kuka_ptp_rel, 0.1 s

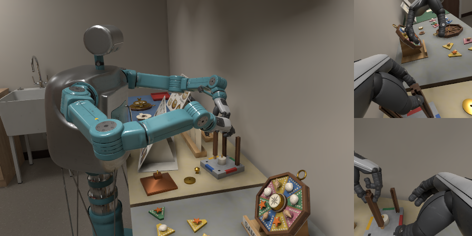R joints 82 52 -72 92 -76 45 -149, 566 -140 252, -18 68 -71, 97 25 -1, 52, tips 16 13 124, 21 80 125, 4 80 125. L joints 84 19 -69 68 97 -65 -2, 566 5 214, -30 -24 -92, -63 78 0, 1, tips 15 -36 123, 18 -61 125, 6 -44 67. Torso joints 305. Base. Camera 566 -1136 648, -14 94 -32, 99 14 -4

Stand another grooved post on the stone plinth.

R: PTP_REL {A1 0.02, A2 -0.01, A3 -0.02, A4 0.04, A5 -0.06, A6 -0.01, A7 0.08}
R: GRIP(52.4)
L: PTP_REL {A1 -0.32, A2 -2.88, A3 0.20, A4 -4.50, A5 0.39, A6 -0.23, A7 -3.43}
L: GRIP(0.1)
